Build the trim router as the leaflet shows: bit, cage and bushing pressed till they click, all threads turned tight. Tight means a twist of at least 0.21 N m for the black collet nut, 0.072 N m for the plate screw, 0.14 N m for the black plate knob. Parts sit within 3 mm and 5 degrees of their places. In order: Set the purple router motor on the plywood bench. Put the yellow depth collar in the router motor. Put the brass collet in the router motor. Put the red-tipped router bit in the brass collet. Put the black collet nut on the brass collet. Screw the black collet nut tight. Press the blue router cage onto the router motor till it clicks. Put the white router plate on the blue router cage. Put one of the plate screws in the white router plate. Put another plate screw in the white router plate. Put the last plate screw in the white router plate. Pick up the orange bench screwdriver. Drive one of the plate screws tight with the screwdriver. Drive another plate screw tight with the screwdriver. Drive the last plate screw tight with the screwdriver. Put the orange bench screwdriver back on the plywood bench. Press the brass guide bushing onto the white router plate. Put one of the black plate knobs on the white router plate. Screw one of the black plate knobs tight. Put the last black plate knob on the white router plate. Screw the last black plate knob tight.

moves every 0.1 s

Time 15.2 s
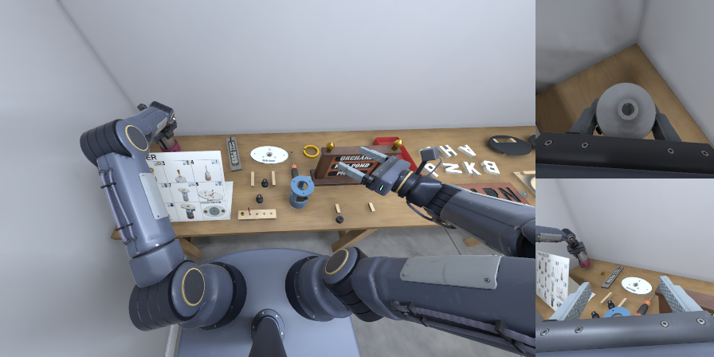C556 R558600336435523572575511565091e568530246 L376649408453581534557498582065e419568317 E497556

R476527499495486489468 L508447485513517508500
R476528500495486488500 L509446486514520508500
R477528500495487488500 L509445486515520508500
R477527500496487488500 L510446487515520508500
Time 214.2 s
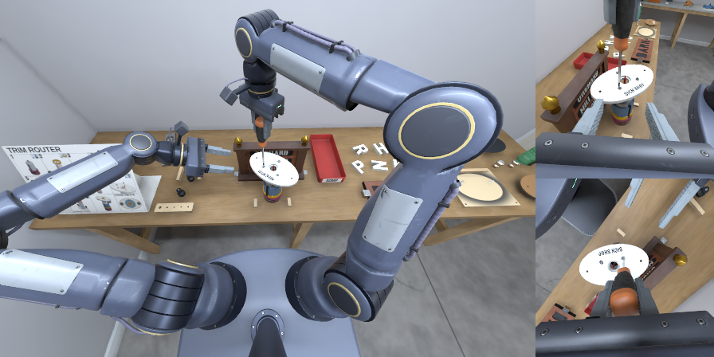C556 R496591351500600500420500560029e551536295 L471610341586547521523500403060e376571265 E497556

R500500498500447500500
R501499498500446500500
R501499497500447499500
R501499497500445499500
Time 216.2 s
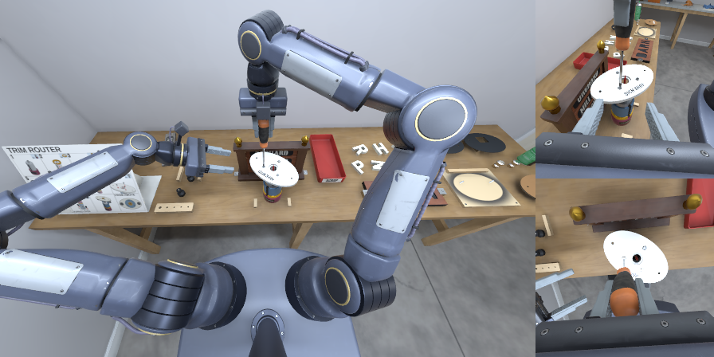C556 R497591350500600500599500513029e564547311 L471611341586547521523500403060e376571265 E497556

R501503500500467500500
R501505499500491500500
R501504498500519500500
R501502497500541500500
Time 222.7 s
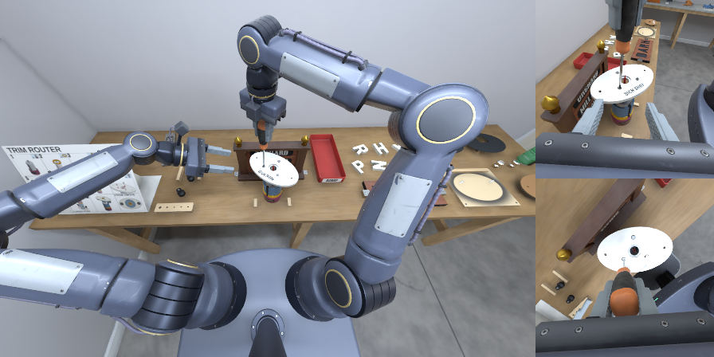C556 R497593349500600500573500431029e562544306 L471611341586547521523500403060e376571265 E497556

R499502498500554501500
R499502499500554501500
R499502499500555501500
R499502500500555501500
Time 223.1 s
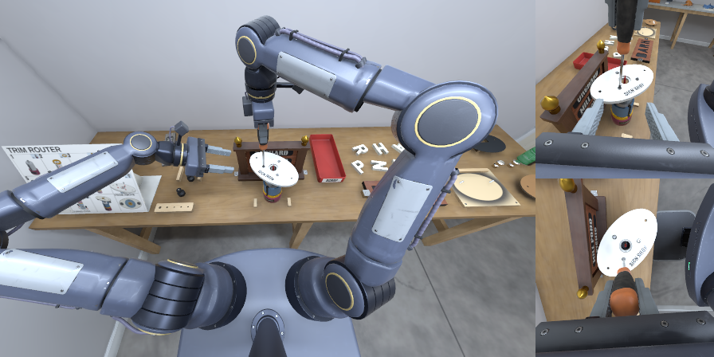C556 R496593349500600500503500400029e559541303 L471610341586547521523500403060e376571266 E497556

R499502500500554501500
R499501501500555501500e495497496
R499501501500555501500
R500501501500556501500
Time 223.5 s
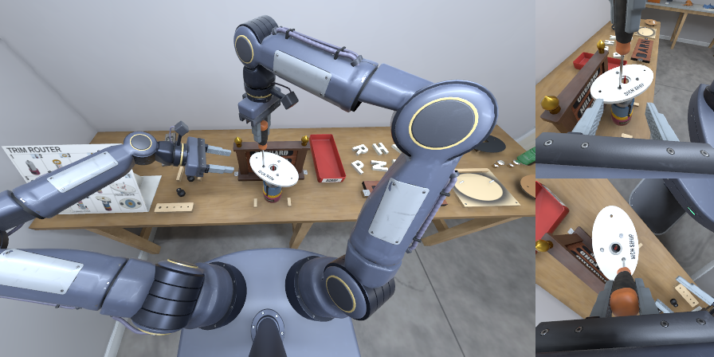C556 R496593350501600500432500426029e556539301 L471611341586547521523500403060e376571266 E497556

R500502500501556501500
R500501501501555501500
R500501501501554501500
R501501501501554501500
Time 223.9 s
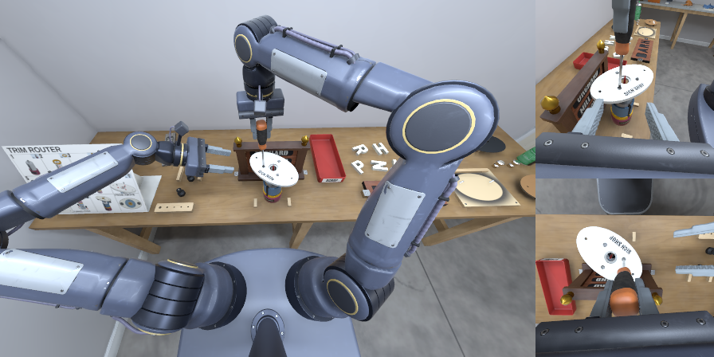C556 R495593350501600500400501496029e553537298 L471611341586547521523500403060e376571266 E497556

R502501501501555501500
R502501501501555501500
R502501501501555501500
R502501500501554500500
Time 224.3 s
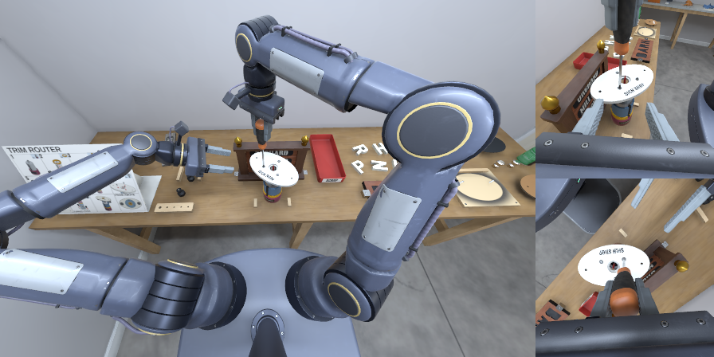C556 R496593351500600499427501569029e551536295 L471611341586547521523500403060e376571266 E497556

R502501500501550500500
R502501500501534500500
hold
hold
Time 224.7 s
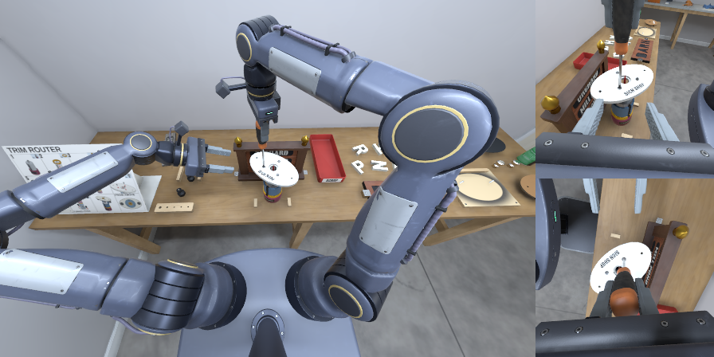C556 R496593351500600500467501594029e549535293 L471611341586547521523500403060e376571266 E497556

R502501500501501500500
hold
hold
R501497500
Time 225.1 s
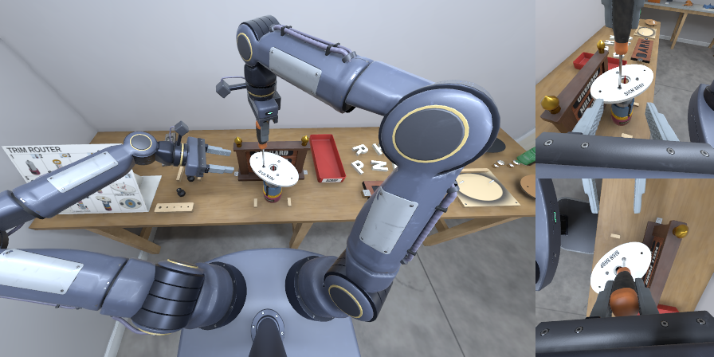C556 R496593351500600499468501595029e549535293 L471611341586547521523500403060e376571266 E497556

R501494500501497500500
R501494499501478500500
R500496498501458500500e507503507
R500498498500448500500
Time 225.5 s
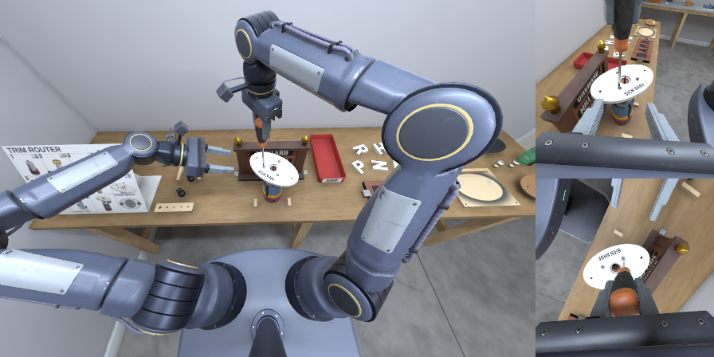C556 R496591351500600501433500574029e551535294 L471610341586547521523500403060e376571265 E497556

R500499498500446500500
R500500498500447500500
R500499497500446500500
R501499497500447500500
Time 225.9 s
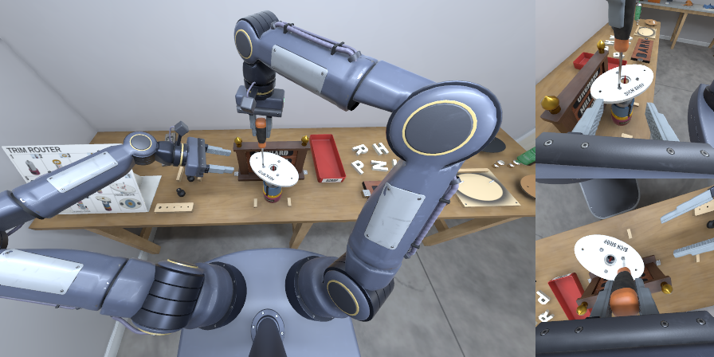C556 R495591350500600500400500507029e553537297 L471610341586547521523500403060e376571265 E497556

R501499497500447500500
R501500497500445499500
R501500498501446499500
R501499498500446500500
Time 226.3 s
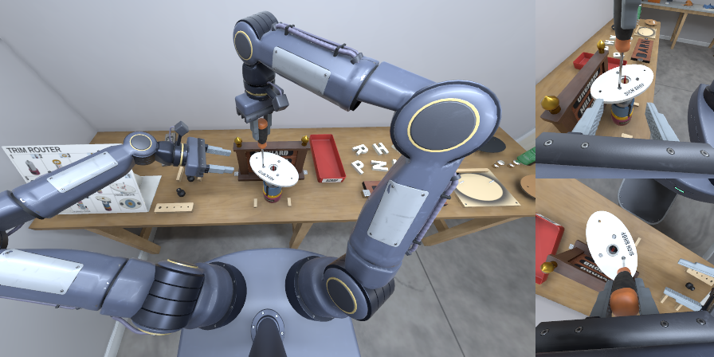C556 R495591350500600500425500434029e556538299 L471611341586547521523500403060e376571265 E497556

R502499498500447500500
R502499498500446500500e508506509
R503500498500445500500
R503499498500445500500
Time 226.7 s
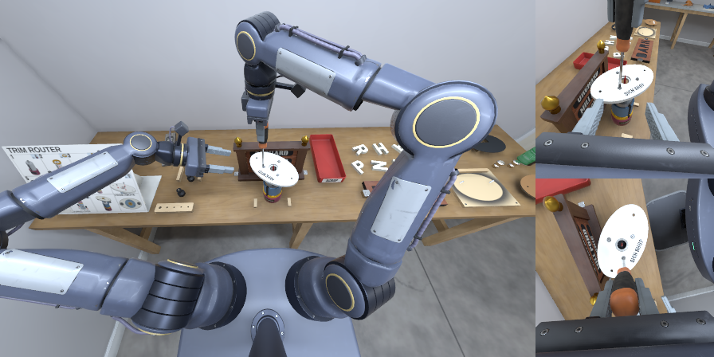C556 R496592349500600500494500400029e559540302 L471611341586547521523500403060e376571265 E497556

R503499498501446500500
R502499498501446500500
R502500499500446500500
R502500500500446499500
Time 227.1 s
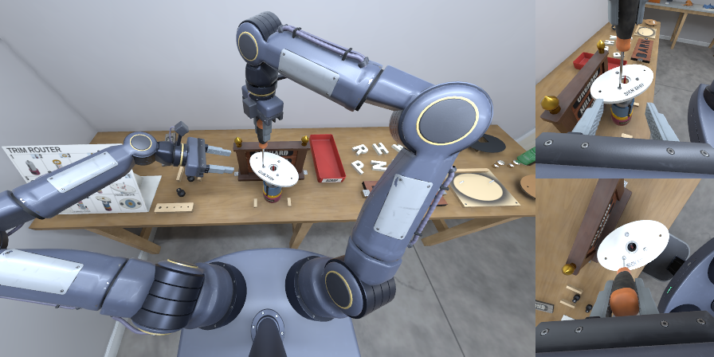C556 R496592349500600500566500425029e561543305 L471611341586547521523500403060e376571265 E497556

R503499500500446499500e506510512
R502499500500446500500
R502499500500447500500
R502500500500446500500
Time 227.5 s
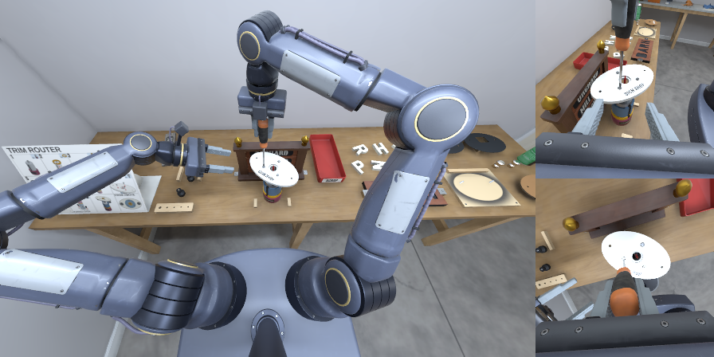C556 R497591350500600500600500494029e563546310 L471611341586547521523500403060e376571265 E497556

R502501500500450500500
R501503500500467500500
R501505499500492500500
R501504498500520500500
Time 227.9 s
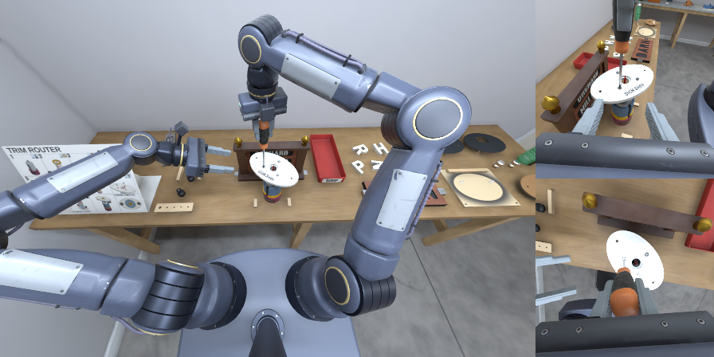C556 R497593350500600500596500527029e564549312 L471611341586547521523500403060e376571265 E497556

R501502497500542500500
R501502497500552500500
R500502497500555500500e496494492
R500502498500555500500
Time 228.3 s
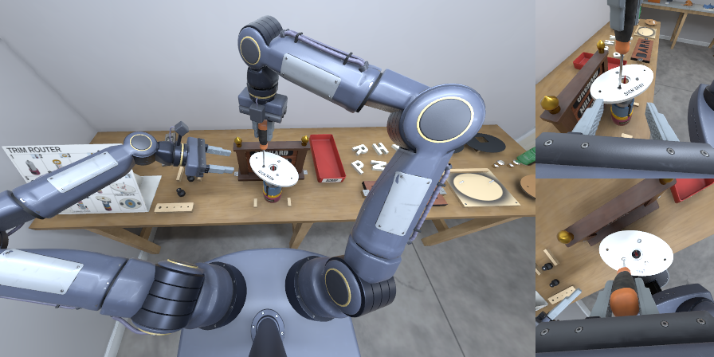C556 R497593349500600500589500455029e563545308 L471610341586547521523500403060e376571266 E497556

R500502498500554500500
R499502498500554501500
R499502498500555501500
R499502499499556501500
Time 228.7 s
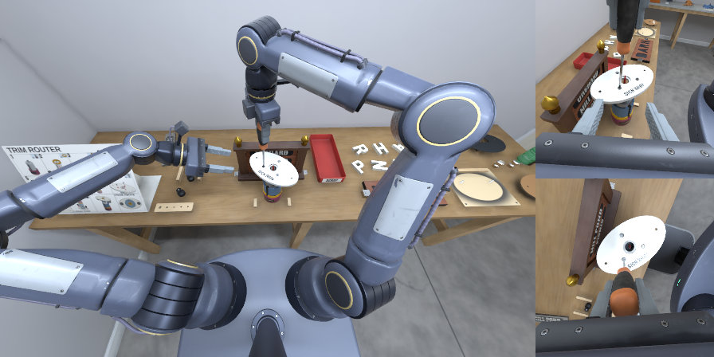C556 R496593349500600501533500406029e561542304 L471610341586547521523500403060e376571266 E497556

R499501500499555501500
R499501500500556501500
R499502499500555501500
R499501500500555501500
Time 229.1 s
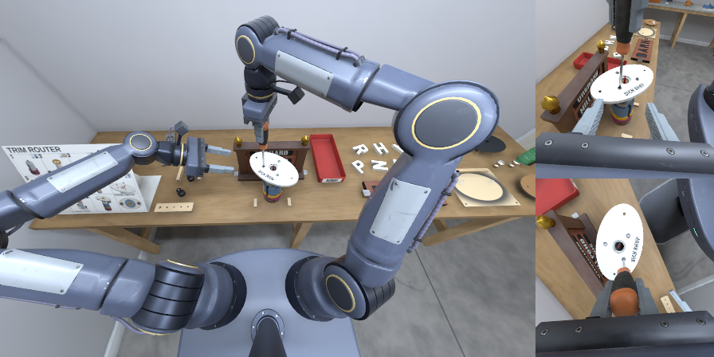C556 R496593349500600500456500410029e558540301 L471610341586547521523500403060e376571266 E497556

R499501500500555501500
R499501500500554501500
R499501500501554501500e496497496
R500501501501555501500
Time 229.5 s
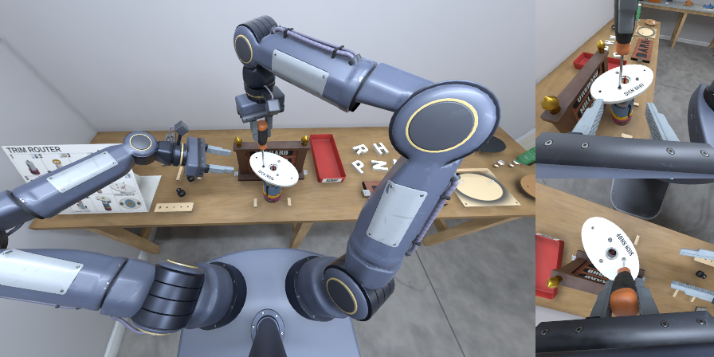C556 R495593350501600500405501467029e555538299 L471610341586547521523500403060e376571266 E497556

R501501501500556501500
R501501501501555501500
R501501501501555501500
R501501501501556501500
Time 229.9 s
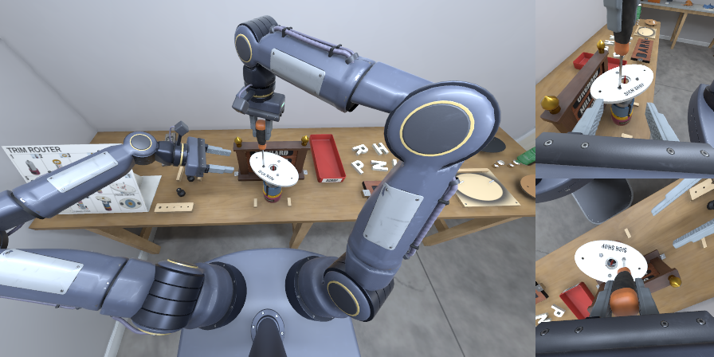C556 R496593350500600499410501544029e553537296 L471610341586547521523500403060e376571266 E497556

R502501501501556501500
R502501500501555501500
R502501500501552501500
R502501500501532500500
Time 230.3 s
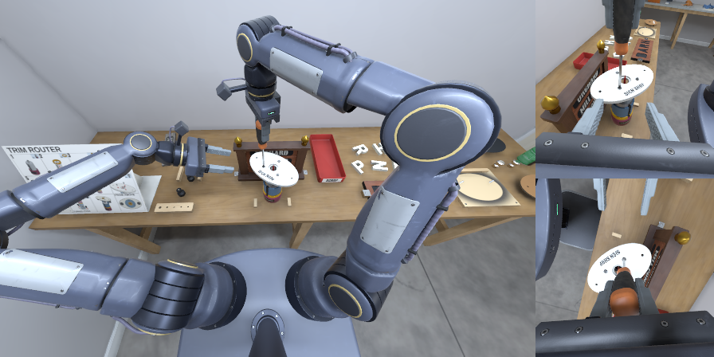C556 R496593351500600500463500593029e550535294 L471610341586547521523500403060e376571266 E497556

R501501500501513500500
hold
hold
R501497500
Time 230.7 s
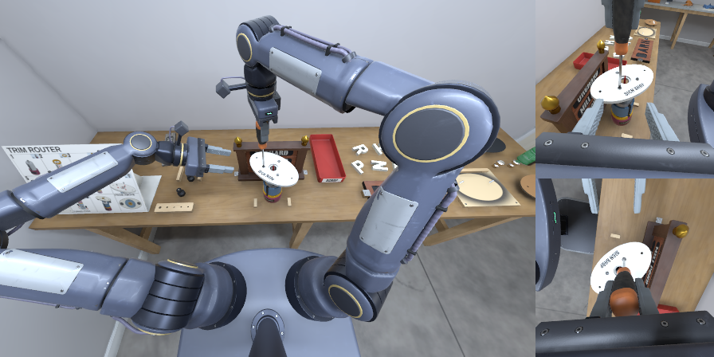C556 R496593351500600499468501595029e550535293 L471610341586547521523500403060e376571266 E497556

R501494500501496500500
R501493500501478500500
R500496498501458500500
R500499498500448500500
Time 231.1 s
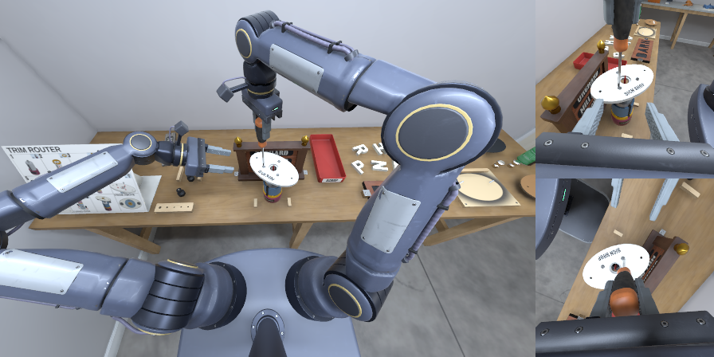C556 R496591351500600501434500575029e550535294 L471610341586547521523500403060e376571265 E497556

R500500498500446500500
R500500498500446500500
R500499497500447500500e507505509
R501499497500446499500
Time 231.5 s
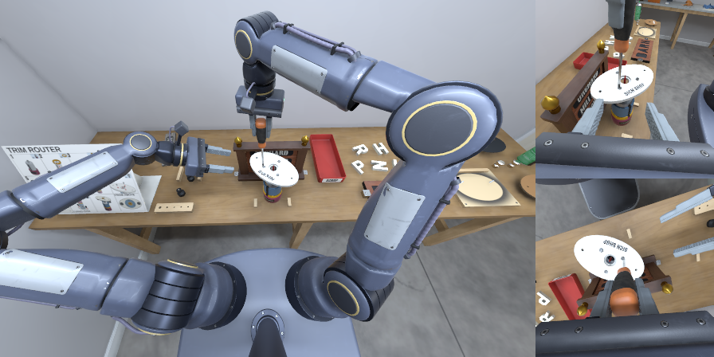C556 R495591350500600500400500506029e553537296 L471610341586547521523500403060e376571265 E497556

R501499498500445500500
R501499497500447500500
R502499497500446500500
R502499497500446500500
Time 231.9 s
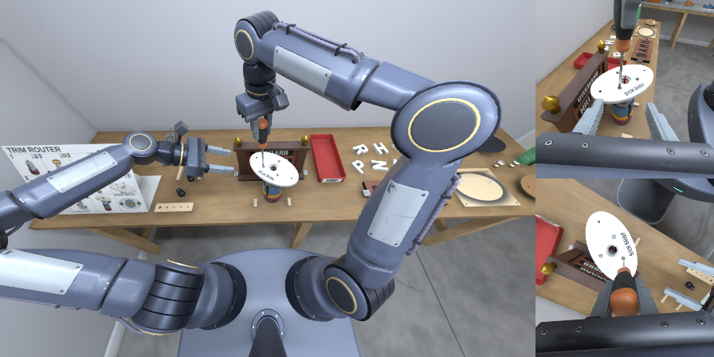C556 R496591350500600500425500433029e556538299 L471610341586547521523500403060e376571265 E497556

R502500498501446500500
R502500498501447500500
R502499498500445499500
R502499498500445499500e507507511
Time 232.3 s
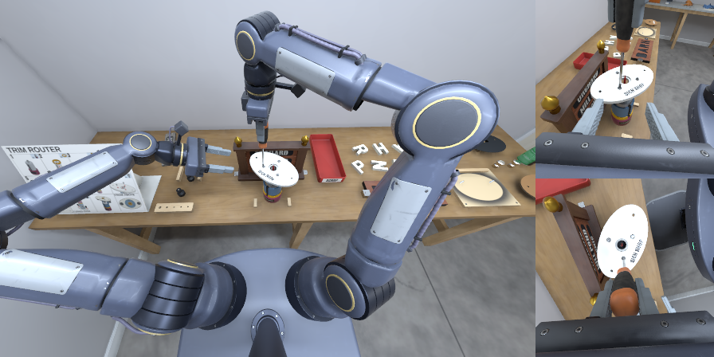C556 R496591349500600500494500400029e558540302 L471610341586547521523500403060e376571265 E497556

R502499498500446500500
R503499499500446500500
R503500499500445500500
R502499499501446500500
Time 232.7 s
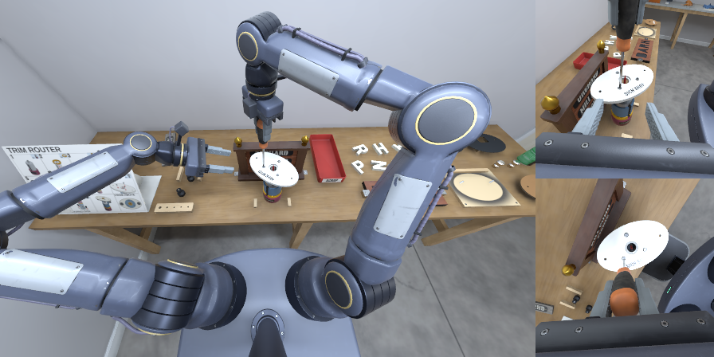C556 R497592349500600500566500425029e561543305 L471611341586547521523500403060e376571265 E497556

R502499499501445500500
R502499500500446500500
R502500500500446500500
R502500500500447500500e505511513
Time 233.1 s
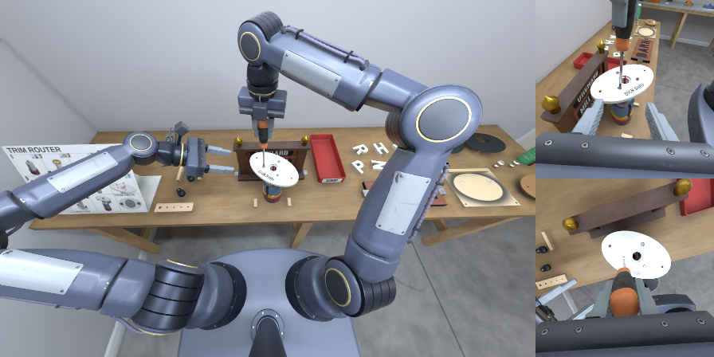C556 R497592349500600500600500494029e563546309 L471611341586547521523500403060e376571265 E497556

R502501500500449500500
R502504500500468500500
R501505499500492500500
R500504498500521500500
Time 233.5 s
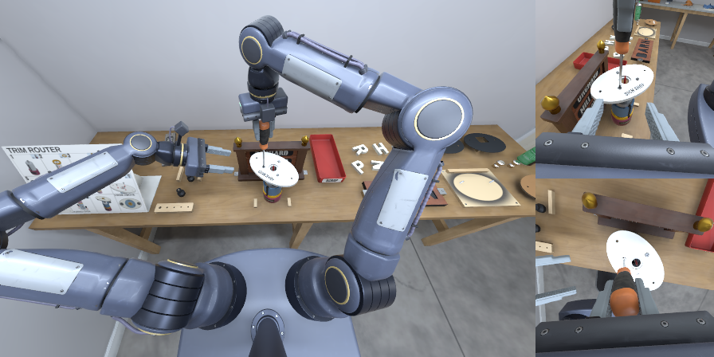C556 R497593350499600500596501527029e565549312 L471611341586547521523500403060e376571265 E497556

R501501497500544500500
R500502497500555500500
R500502498500558500500
R500502498499557500500
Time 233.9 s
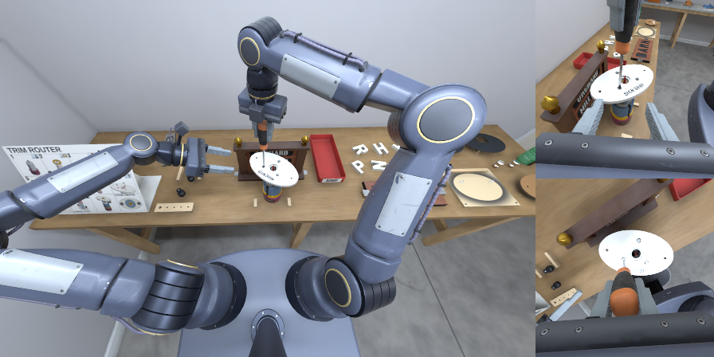C556 R497593349500600500588500452029e563545308 L471611341586547521523500403060e376571266 E497556

R500501498499558500500
R499501498500559500500e495495493
R499501498500559500500
R499501499500558501500
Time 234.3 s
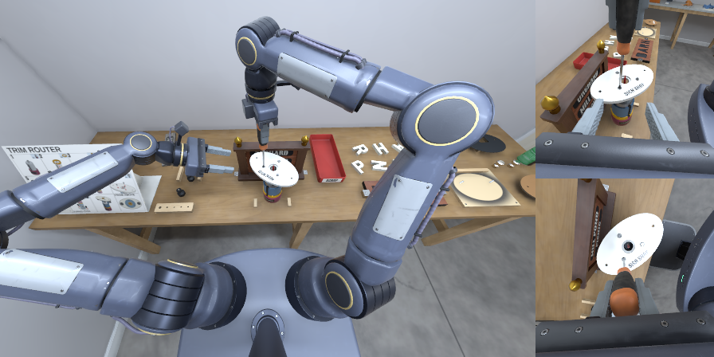C556 R496593349500600500523500403029e560542304 L471611341586547521523500403060e376571266 E497556

R499501499500557501500
R499501500500558501500
R499501500500555501500
R500501500500535501500
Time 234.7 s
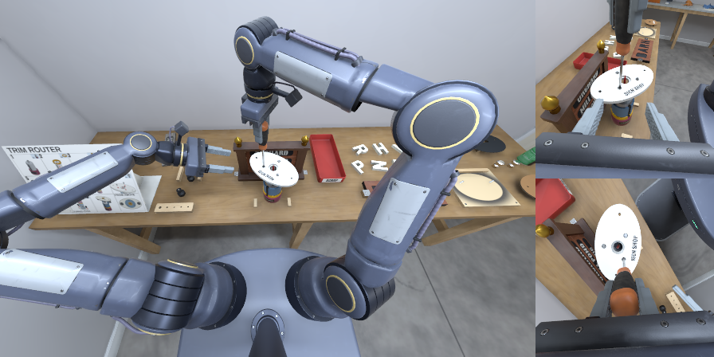C556 R496593349501600500449500414029e557539301 L471611341586547521523500403060e376571266 E497556

hold
hold
hold
R500501500500523501500
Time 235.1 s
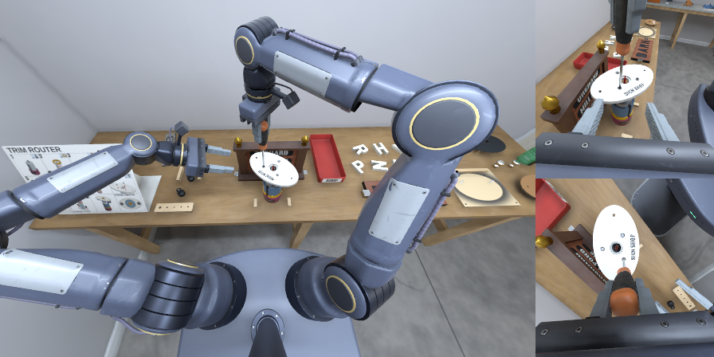C556 R496593349501600500442500418029e557539301 L471611341586547521523500403060e376571266 E497556

R500501500500546501500
R500501500501557501500
R500501500501554501500
R500501501500536501500
